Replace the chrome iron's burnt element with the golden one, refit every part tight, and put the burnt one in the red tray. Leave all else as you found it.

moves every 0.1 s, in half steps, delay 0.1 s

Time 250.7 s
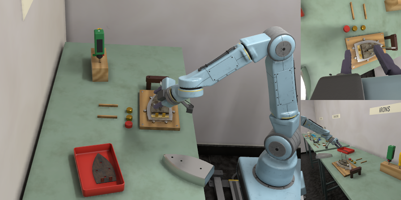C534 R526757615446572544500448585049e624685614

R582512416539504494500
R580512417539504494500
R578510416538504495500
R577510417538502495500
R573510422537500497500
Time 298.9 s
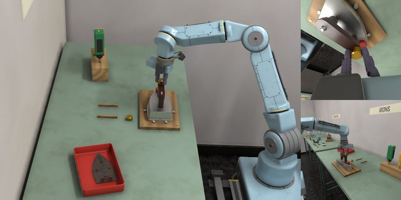C534 R532760661500600500430500571024e612698650

R489500495502602501500
R488500496502606501500
R488500499502606501500e486498485
R488500499502604501500
R489500502502606501500
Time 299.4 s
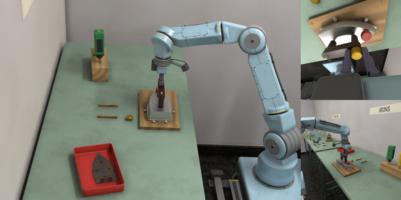C534 R529760660500600499521501598024e609697645

R489500505502606501500
R491500506500606500500
R493500507501604498500
R494500508501606498500e489502492
R497500510502606501500e493502493
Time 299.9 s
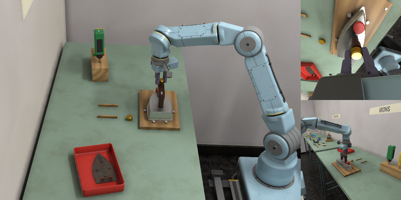C534 R527761662500600499594500535024e605697641

R499500512503604500500e491500489
R500500510501604498500
R503500510500604500500
R506500509500606500500
R507500507500606500500
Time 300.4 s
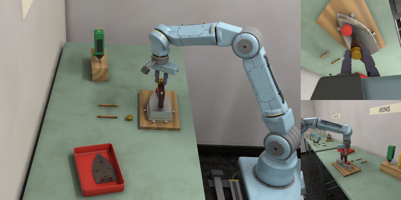C534 R528761665500600500580500440024e603697637

R508500506500606500500
R509500504500604500500e502496487
R510498503502604501500e504496488
R510498500502606501500e503494482
R511498498502606501500e501492481
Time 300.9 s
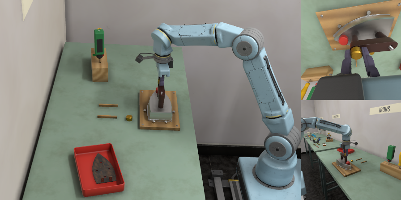C534 R530761666500600499492499400024e603696632

R510498497503604500500
R509500494503602500500
R506500495503574500500e494496474
R504500498501544498500e484500464
R502500497501528498500
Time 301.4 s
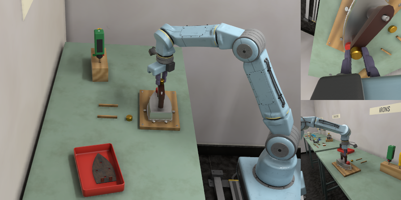C534 R532761665500600499426499433024e602695626

R501500498501524498500
R503500500501524498500
R501498498500520500500
R501498498501512498500e482508470
hold
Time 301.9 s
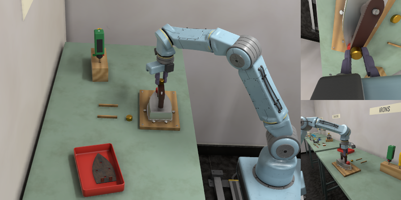C534 R532761665500600499414500449024e596696615

hold
R502498501500498500510
R502498501500498500507
hold
hold
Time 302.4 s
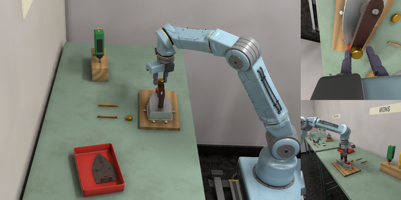C534 R532760665500600499414499448034e596696615

hold
R500500503500480500500e495504494
R498500506500450500500
R493500507500424500500
R491500509500406500500
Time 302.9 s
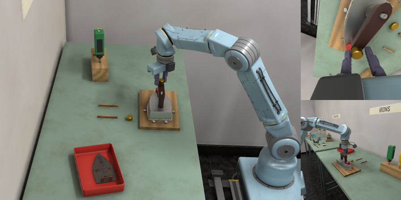C534 R532761665500600499430500428031e595697615

R490500507500396500500
R488500503500392500500
R487500501498390499500
R487500498498390499500
R486502495500390500500
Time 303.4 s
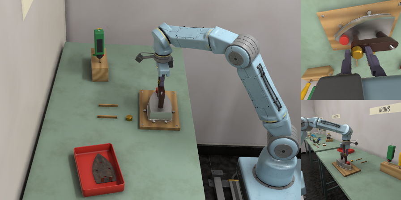C534 R529760666500600500522500403031e596697621

R489500492500388500500
R490500490500388500500
R493500490498390499500
R494500488498392499500
R498500486500390500500
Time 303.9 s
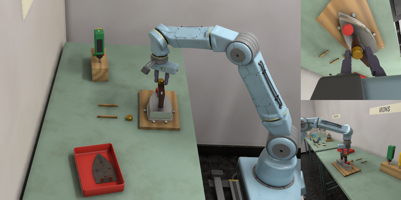C534 R526760664500600500598500481031e598697626

R501500486500390500500
R505500486498390499500
R507500487498390499500
R508500489500390500500
R510500493500394500500
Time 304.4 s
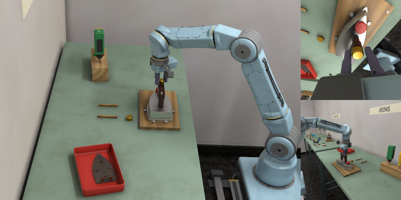C534 R527761660500600499573500568031e601696629

R511500495500394500500
R512500497500394500500
R514500498500396500500
R514500501498398499500e519496518
R512500504498400499500e518498520
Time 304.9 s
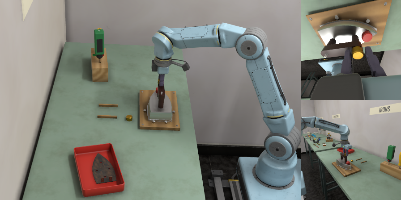C534 R531761659500600500482500598031e605694632

R510500507500398500500e514498518
R510500507500400500500
R509500509500398500500
R506500512498400499500
R503500512498404499500
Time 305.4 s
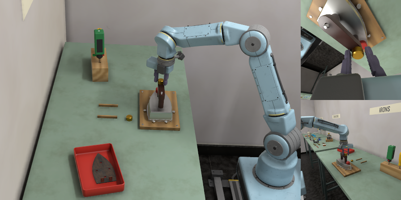C534 R533761661500600500409500541031e609694636

R502500511500408500500
R500500510499412502500e509508529
R497500510498408499500
R495502514498404499500
R494500508500420500500
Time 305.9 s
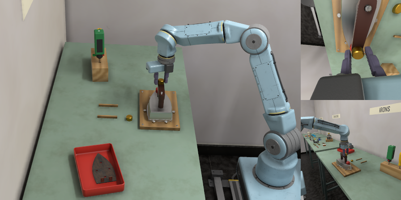C534 R533761665500600500410500456031e611696643

R496500505500452500500
R496502499500472500500e505512533
R496502499500476500500e511524560
R496502502498476499500e512534573
R496500499500478500469e509544580
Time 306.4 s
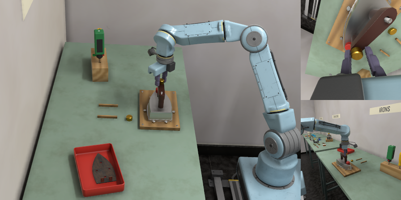C534 R532761666501600500437500422031e612701656

R497498500499484502500e508538565
hold
R498500499
hold
hold
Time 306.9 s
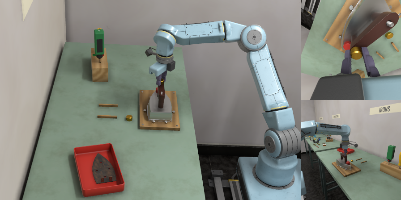C534 R532761666500600499443499418024e614706664

hold
R501500498500520500500
R502500497500548500500
R503500492500572500500
R504500491502588501500e501476464
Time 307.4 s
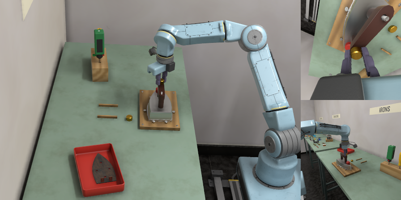C534 R532761665500600499425500434023e614705663

R503500490502598501500
R501500488500602500500
R500500490500600500500
R498500489500600500500
R495500489500602500500e494490478
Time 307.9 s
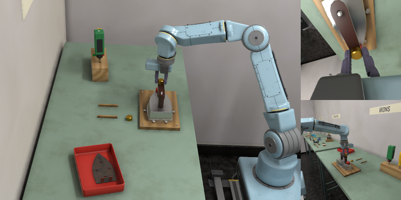C534 R533761663500600499402500521023e614700654

R494500491500602500500e492492480
R493500493501600498500e489494477
R492500494503600500500e488496479
R489500495502604501500
R490500497502606501500
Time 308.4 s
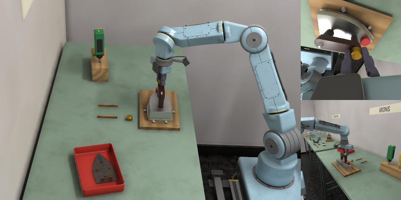C534 R531761660500600500462500592024e611698648

R488500499502604501500
R490500500502606501500
R490500503502606501500
R491500506501604498500e485502489
R493500507501606498500e486502492
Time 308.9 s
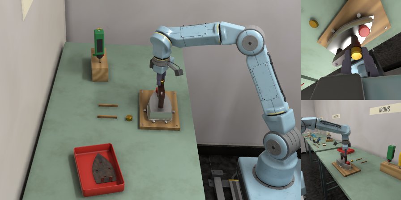C534 R528761661500600499565501576024e607697642

R493500507500606500500e488502489
R496500509502606501500e489502487
R499500509503606500500e491500486
R499500509500606500500
R501500508500606500500
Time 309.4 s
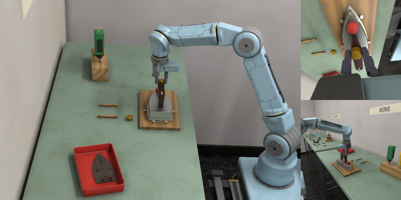C534 R527761663500600500600500496024e604697640

R504500508500604500500
R505500506500606500500
R505500506500606500500
R508500503502606501500
R509500501502604501500e502494487
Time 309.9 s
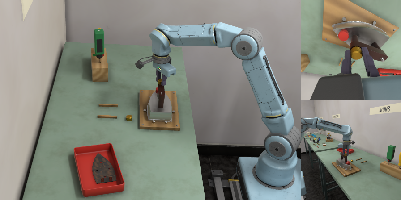C534 R528761666500600499551500414024e603697635

R510500500500606500500e504494488
R510500500502604501500e502494484
R510500497502606501500
R509500494502604501500
R506500495501590498500
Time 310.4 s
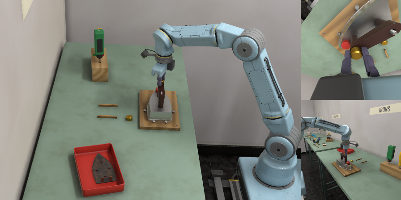C534 R531761666500600499455499411023e603695631

R505500496501560498500e491498471
R502500497500534500500e480500459
R501500498501524498500
R501500498501524498500
R501500498502524501500
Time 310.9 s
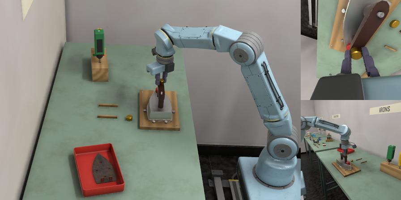C534 R532761665500600499418500442023e598695620

R501498498502516501500e478510459
hold
R502498501501502498500
hold
R502498501500500500510
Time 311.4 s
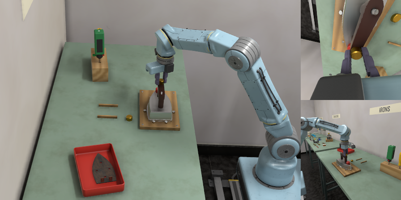C534 R532761664500600500414500449023e595697614

R500498500500500500507
hold
R500502500
R500502500501498498500
R500502503501478498500e494502495
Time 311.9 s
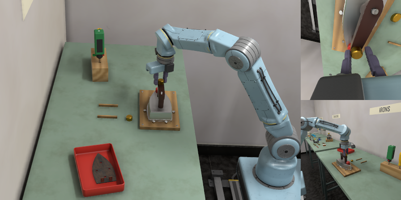C534 R532761665500600500414500449031e596697615

R498500506500450500500
R494500508498424499500
R493500510498406499500
R488500506499396502500
R488498503499390502500
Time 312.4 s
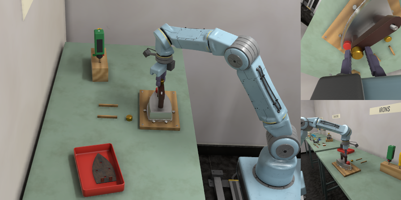C534 R531761666500600500461500408031e595697617

R487500501500390500500
R487502498500390500500
R486500495498390499500
R489500492498392499500
R490500490500390500500
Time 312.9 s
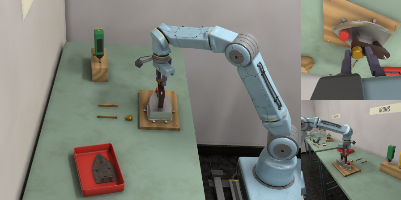C534 R527761665500600499569500427031e597697624

R493498490500390500500
R495500489500390500500
R498502486500390500500
R501500486498390499500
R504500488500390497500
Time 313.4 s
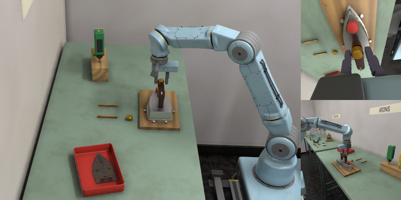C534 R526761662500600500599500513031e599697627

R507500487500390500500
R508500489500392500500
R510500493500392500500
R512500494500394500500
R515500496500394500500
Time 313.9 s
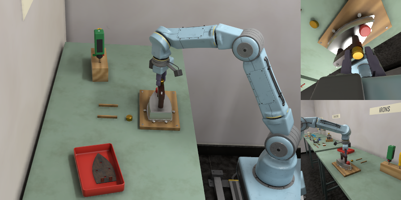C534 R528761660500600500540500592031e602695630

R513500499498396499500
R512500501498400499500
R512500504500400500500
R511500505500398500500e518498520
R510500510500398500500
